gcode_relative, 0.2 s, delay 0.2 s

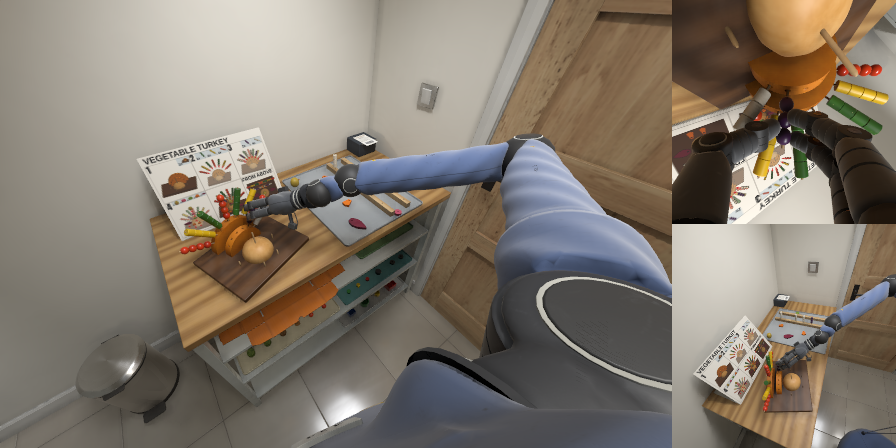R 802 -136 120, 64 62 -46, -36 77 53, 9, tips 0 -16 176, 15 13 177, -15 17 178. Base. Camera 126 -50 665, 62 -37 -69, -51 -86 0

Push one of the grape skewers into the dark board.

G91 G1 X0.0 Y0.0 Z0.0 A0.0 B0.0 C0.0 S17.3
M100 (thumb) 0.0 -3.4 -0.3
M100 (index) 0.0 3.4 -0.1
M100 (middle) 0.0 3.4 -0.2
